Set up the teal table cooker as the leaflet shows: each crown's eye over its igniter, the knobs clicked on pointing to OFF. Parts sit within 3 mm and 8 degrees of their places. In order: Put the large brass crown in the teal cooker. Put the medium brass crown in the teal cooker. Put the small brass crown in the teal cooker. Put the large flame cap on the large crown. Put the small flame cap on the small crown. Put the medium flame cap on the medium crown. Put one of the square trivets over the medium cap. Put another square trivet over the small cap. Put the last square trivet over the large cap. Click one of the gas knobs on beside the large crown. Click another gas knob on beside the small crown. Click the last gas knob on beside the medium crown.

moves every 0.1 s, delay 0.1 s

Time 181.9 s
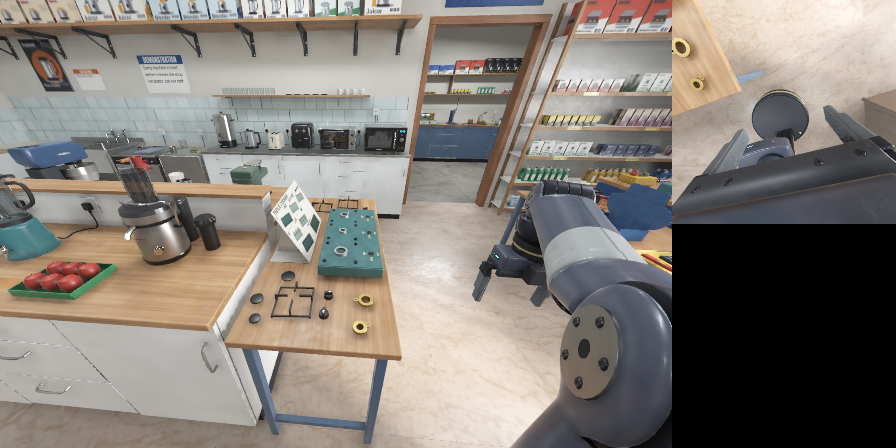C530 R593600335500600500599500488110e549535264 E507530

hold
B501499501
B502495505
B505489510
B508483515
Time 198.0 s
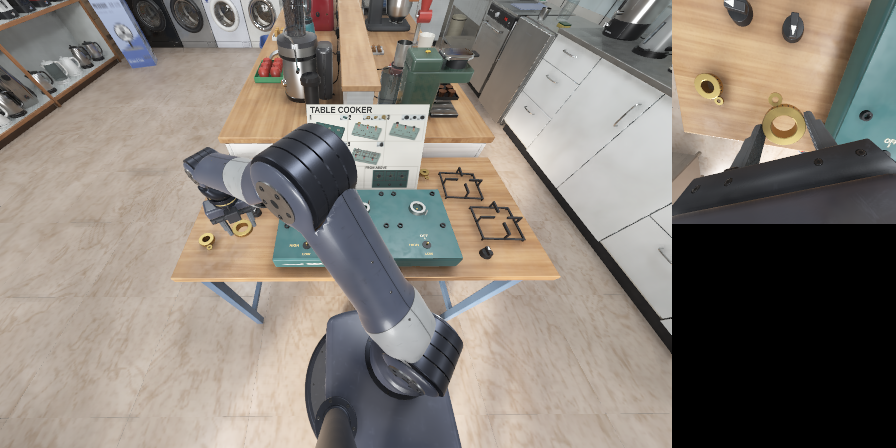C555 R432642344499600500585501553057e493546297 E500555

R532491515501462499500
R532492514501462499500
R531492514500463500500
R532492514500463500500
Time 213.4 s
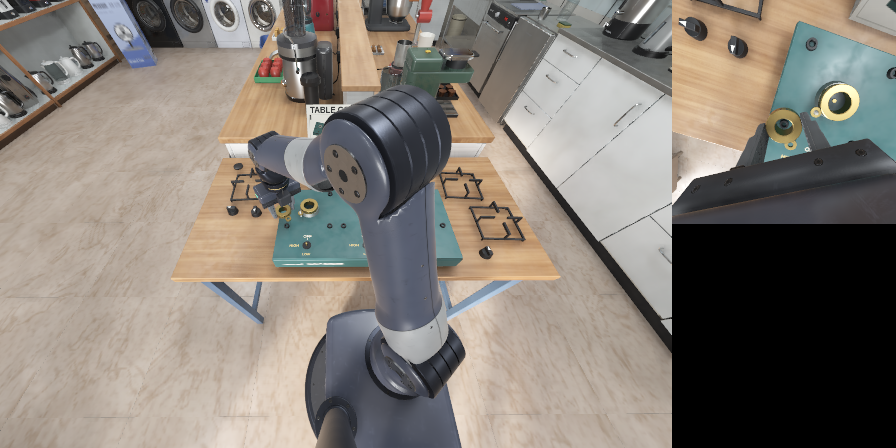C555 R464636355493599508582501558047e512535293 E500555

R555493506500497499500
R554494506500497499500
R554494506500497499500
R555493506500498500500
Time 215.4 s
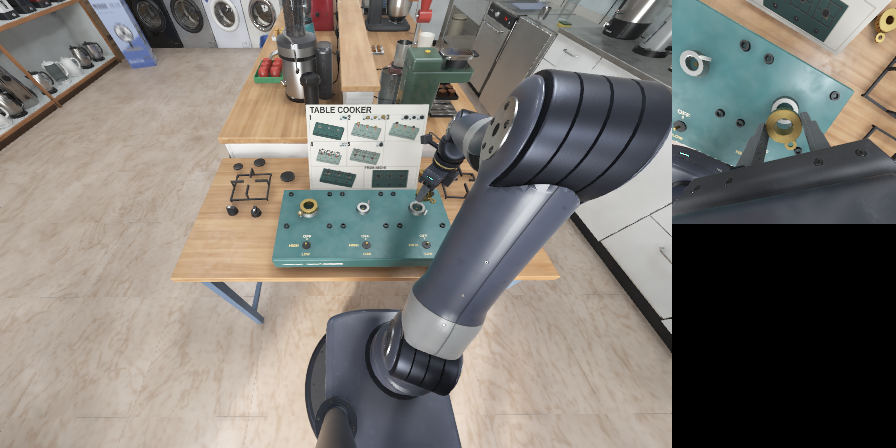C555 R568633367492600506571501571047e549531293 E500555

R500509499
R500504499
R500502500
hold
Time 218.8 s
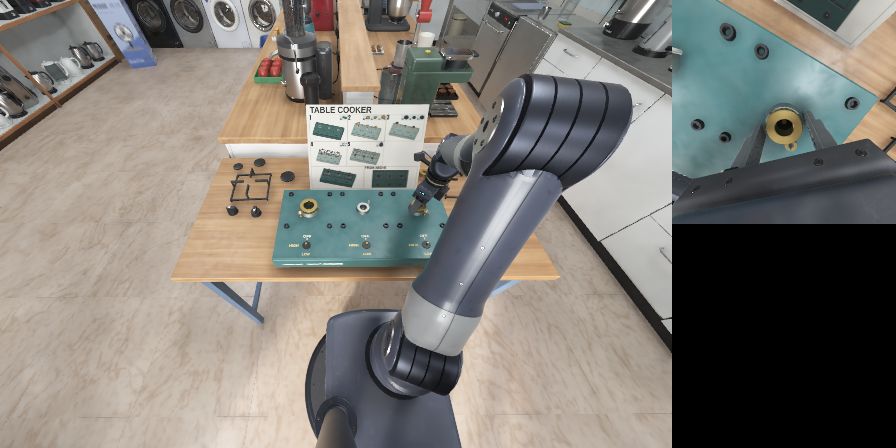C555 R568646367492600506570501571057e552535300 E500555

R500465499499509499500
R501454499498517498500
R501448499497523498500
R501448498496525498500
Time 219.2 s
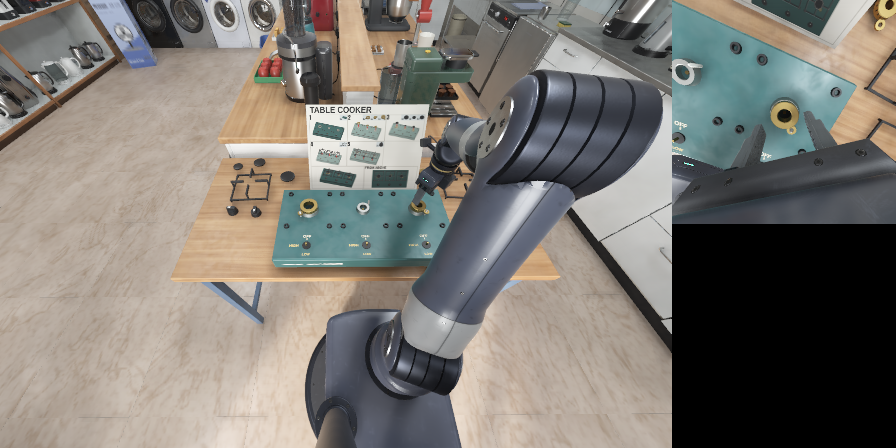C555 R568632367495600506579500561057e549531293 E500555

R501446498495528498500
R501447498494530499500
R504451499495530499500
R508458499495528499500
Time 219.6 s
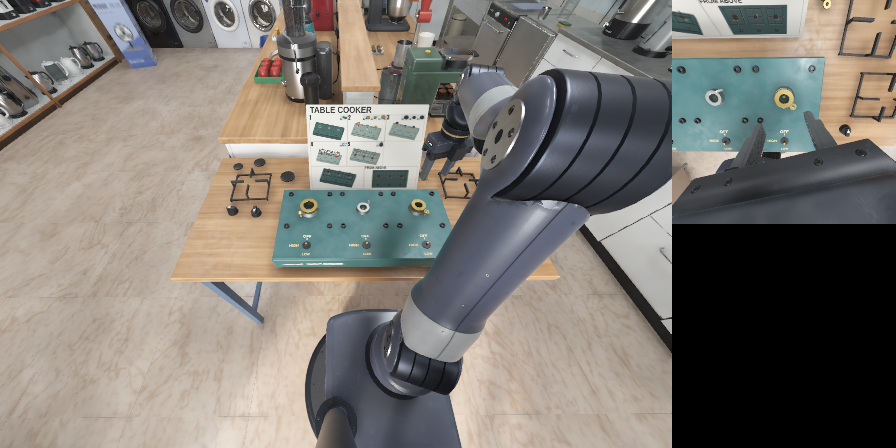C555 R569608367499600500597501523057e546529288 E500555

R515471500495524500500
R523485501496522501500
R532502502496524501500
R537514503495528502500
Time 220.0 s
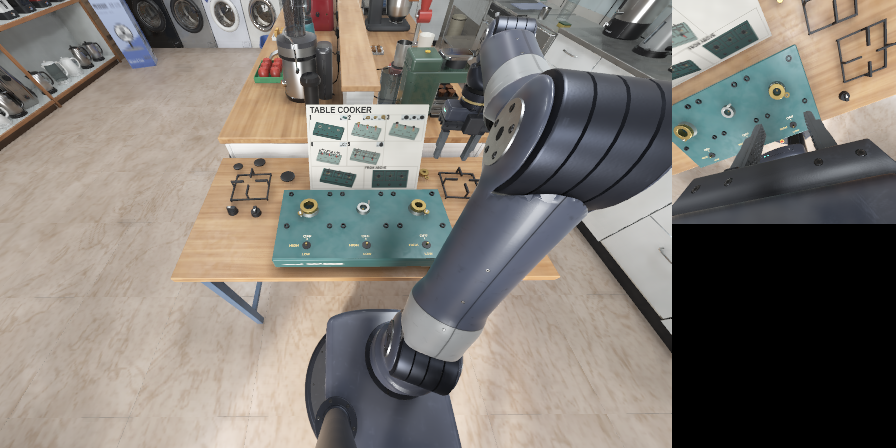C555 R575595367499600494599501485057e548530290 E500555

R540523504494533503500
R540526505495534503500
R537528509495534503500
R533530516496535504500
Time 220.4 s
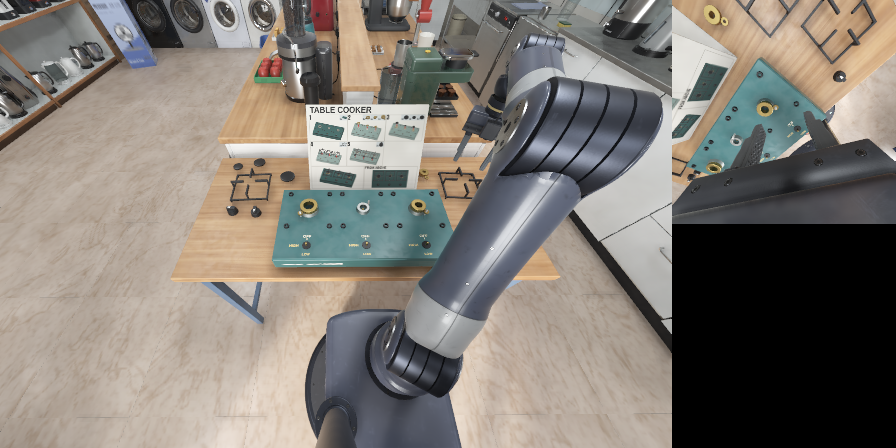C555 R592604369490599489581501441057e559536300 E500555

R526532524496535504500
R518532531497535505500
R507531538498535505500
R499529543499535505500
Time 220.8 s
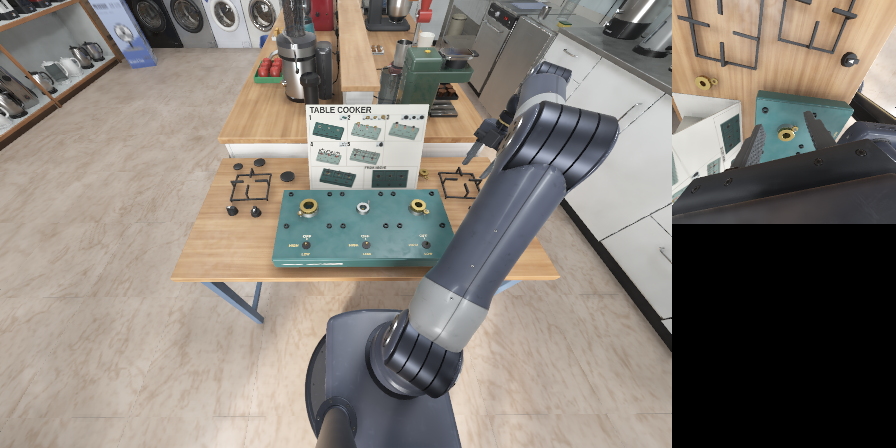C555 R603617379478597491539500408057e571549313 E500555

R491526546500534505500
R486524548501533506500
R483523550502532506500
R482523550502530505500
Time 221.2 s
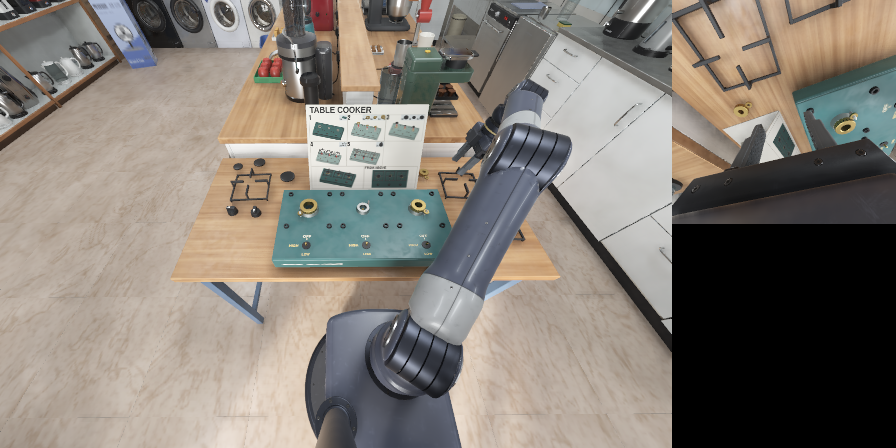C555 R601630399468595503488499401057e576563325 E500555

R483522548503527504500
R484521545503524503500
R488517535503517502500
R491514524502512502500
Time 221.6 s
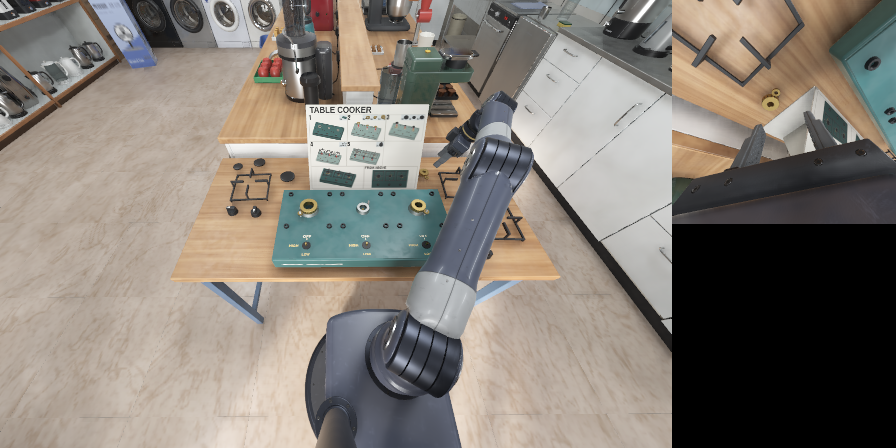C555 R594640419466592519449499414057e575575333 E500555

R495509512502506501500
R498505504501502500500
R499503500
hold
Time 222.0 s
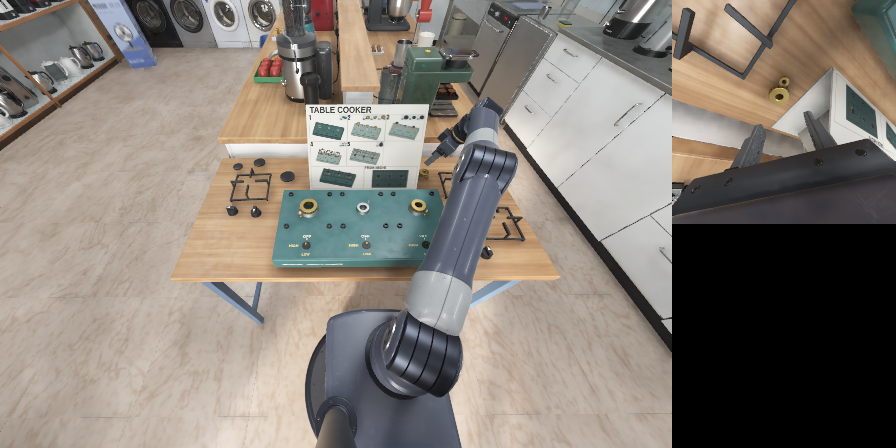C555 R592645426467591524439499420057e575580336 E500555

hold
R500499499
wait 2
R500506499501501500497
R499513500
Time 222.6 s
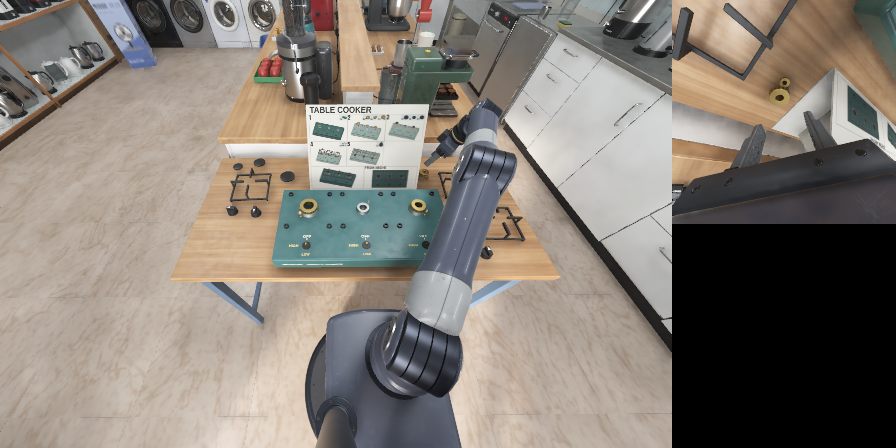C555 R592646426467591524440500420057e575580336 E500555

R499522500
R500528500
R500526500
R500521499
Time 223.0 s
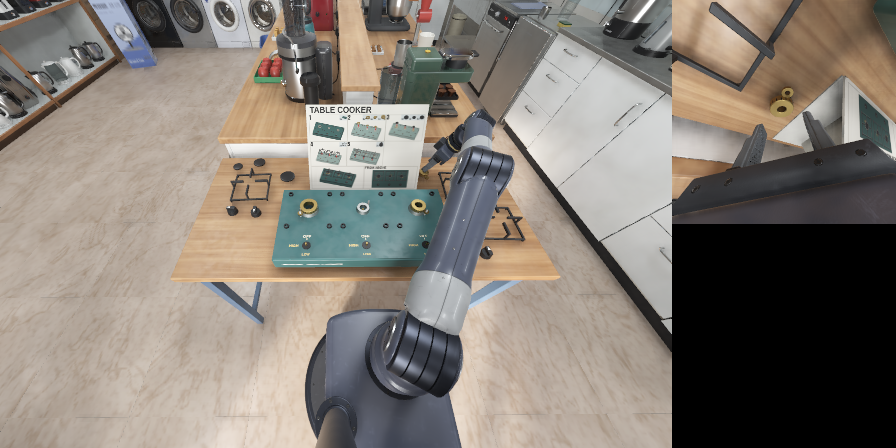C555 R592655426468591525439500421054e575583337 E500555

R500515499
R500511499
hold
hold
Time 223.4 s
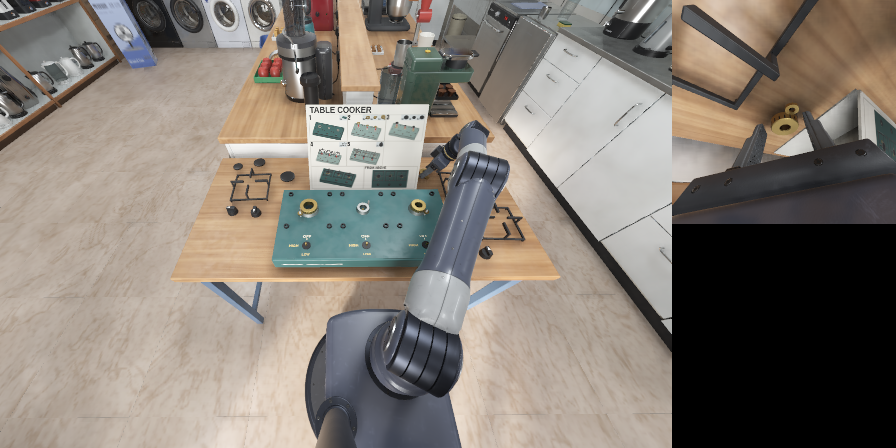C555 R592663426468591525439500421054e576586338 E500555

hold
hold
hold
R499499499
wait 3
R500499499500500500460
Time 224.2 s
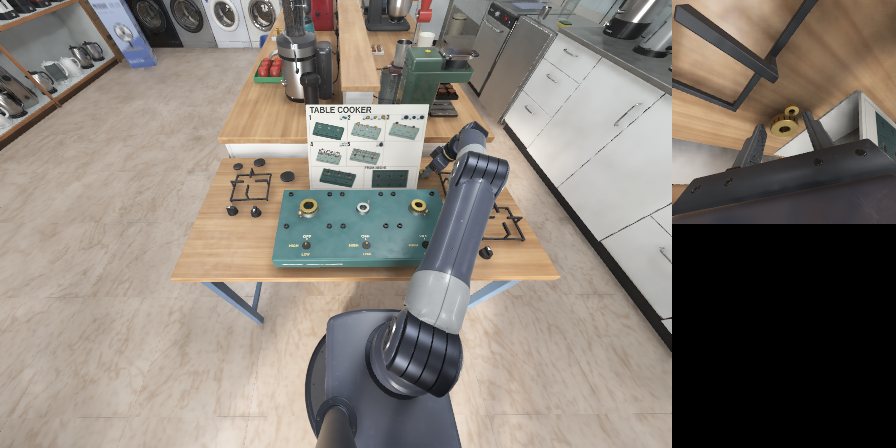C555 R592663426468591525439500421054e575586338 E500555

R500499499500500500460
R500499499500500500460
R500499499500500500460
hold
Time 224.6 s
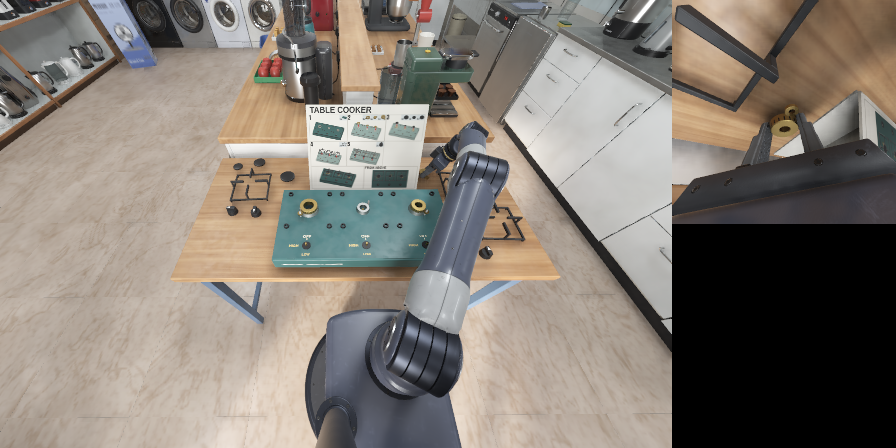C555 R592663426468591525439500421037e575586338 E500555

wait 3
R499490499
R500480498
R501475491501496500500
R504475481501492500500
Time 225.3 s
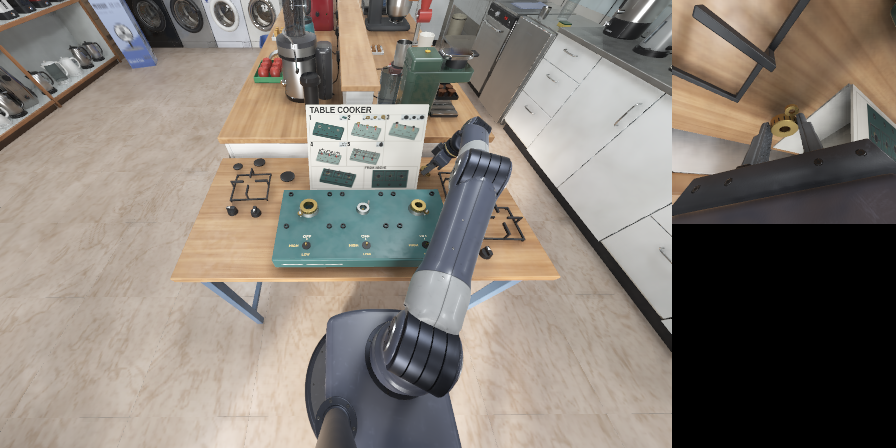C555 R592658426467591525439500420037e575584337 E500555

R507472468500488500500
R509469458500485500500
R509468453500482500500
R508468451499480500500
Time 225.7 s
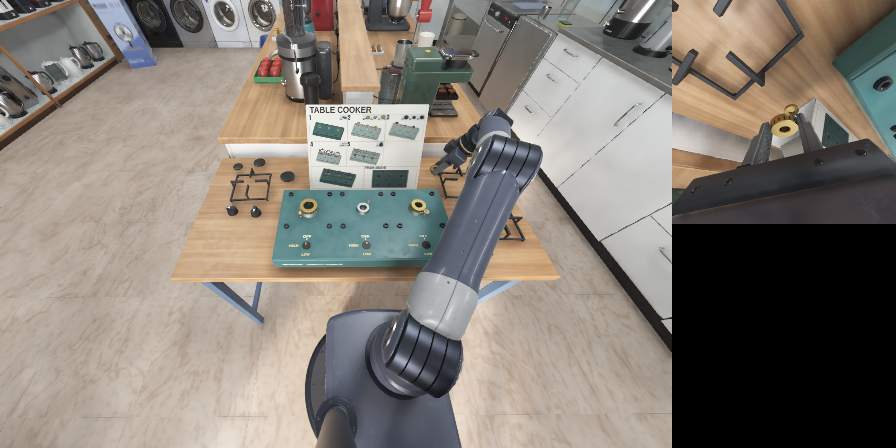C555 R595646411463591519456501410037e576571330 E500555

R502467451499478500500
R494466452499477500500
R481467458499477500500
R470468462499475500500
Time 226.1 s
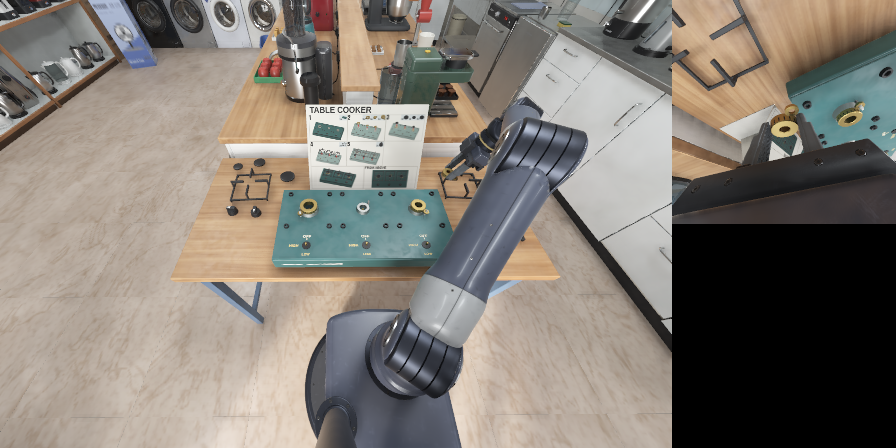C555 R594632391459591506487501401037e575557320 E500555

R460471469500474500500
R455475476500474500500
R450478482499474500500
R448480485499474500500
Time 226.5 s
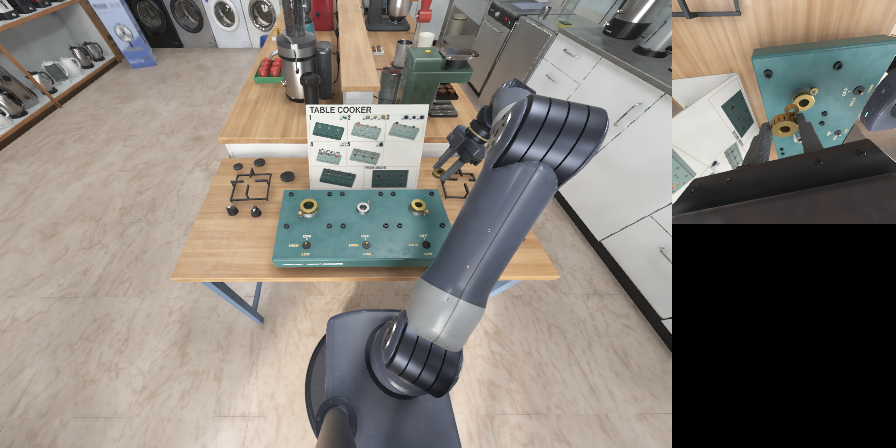C555 R577620379460591491525501403037e565545312 E500555

R448481487500474500500
R449482487500474500500
R448481487499474500500
R448482488499475500500
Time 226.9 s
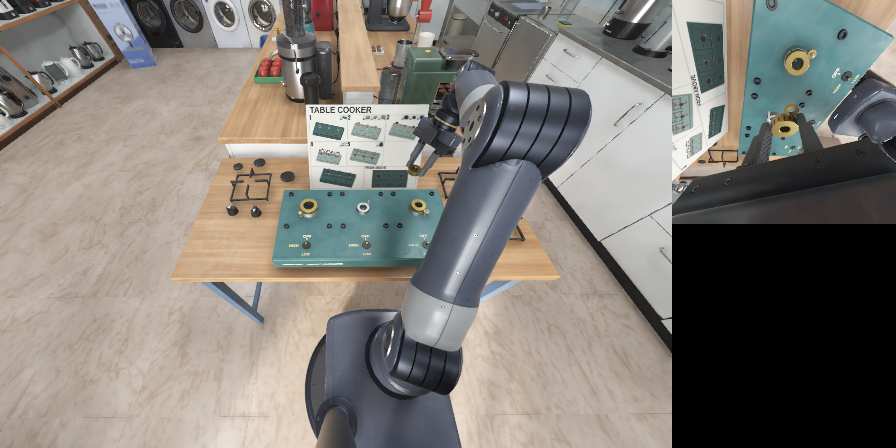C555 R554612373468591475561500421037e553540308 E500555

R450483488500476501500
R450485488500477501500
R457493490500481501500
R465505492500484500500
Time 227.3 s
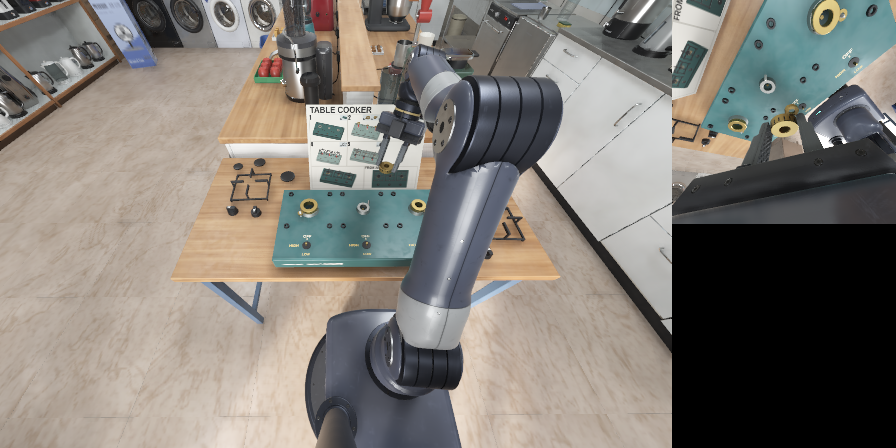C555 R533606369478591465585500447037e542537306 E500555

R475520493500485500500
R484533495500485500500
R493544498500484501500
R499550499500484500500
